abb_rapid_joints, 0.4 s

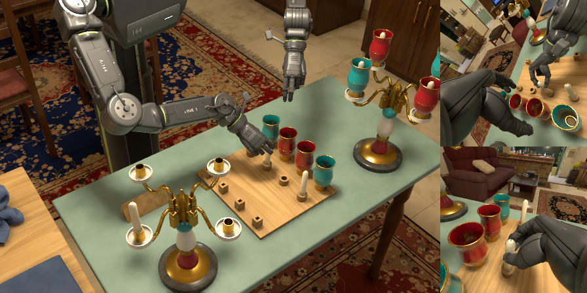R joints 49 15 -89 88 3 -54 121, 506 97 106, 12 56 -82, 98 -21 0, 10, tips 12 27 104, 20 50 105, 5 51 105, -9 34 54, -18 33 49. L joints 75 66 -89 114 79 -44 0, 483 197 252, 0 0 -100, -65 76 0, 68, tips 13 1 105, 20 -79 106, 5 -79 105, -8 -33 56, -18 -33 50. Torso joints 818. Base. Camera 1187 -771 1090, -53 52 -67, 70 71 -1
T_ROB_R: MoveAbsJ [48.6,15.1,-89.4,87.9,2.9,-54.1,120.9], vmax, fine, tool0;
T_ROB_R: g_MoveTo 10.3;
T_ROB_R: Set_thumb [12.5,27.3,104.5];
T_ROB_R: Set_index [20.3,49.6,105.3];
T_ROB_R: Set_middle [5.5,50.9,105.1];
T_ROB_R: Set_ring [-8.7,33.6,54.2];
T_ROB_R: Set_little [-18.1,33.2,49.1];
T_ROB_L: MoveAbsJ [75.3,65.6,-88.9,114.4,79.2,-44.1,-0.3], vmax, fine, tool0;
T_ROB_L: g_MoveTo 68.0;
T_ROB_L: Set_thumb [12.5,1.3,104.5];
T_ROB_L: Set_index [19.9,-79.2,105.8];
T_ROB_L: Set_middle [5.1,-79.4,105.2];
T_ROB_L: Set_ring [-8.5,-33.5,55.7];
T_ROB_L: Set_little [-18.3,-33.0,49.7];
Set_torso [817.7];
Set_base [0.0,0.0,0.0];

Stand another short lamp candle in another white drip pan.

T_ROB_R: MoveAbsJ [52.4,17.1,-87.2,95.6,8.4,-60.2,117.8], vmax, fine, tool0;
T_ROB_R: g_MoveTo 0.0;
T_ROB_R: Set_thumb [13.7,36.4,101.8];
T_ROB_R: Set_index [19.2,43.8,104.2];
T_ROB_R: Set_middle [4.6,47.0,103.7];
T_ROB_R: Set_ring [-8.6,33.6,51.0];
T_ROB_R: Set_little [-17.7,33.3,46.0];
T_ROB_L: g_MoveTo 68.6;
T_ROB_L: Set_thumb [12.4,1.3,104.5];
T_ROB_L: Set_index [19.9,-79.0,105.8];
T_ROB_L: Set_middle [5.1,-79.6,105.2];
T_ROB_L: Set_ring [-8.5,-33.4,55.7];
T_ROB_L: Set_little [-17.9,-33.1,49.0];
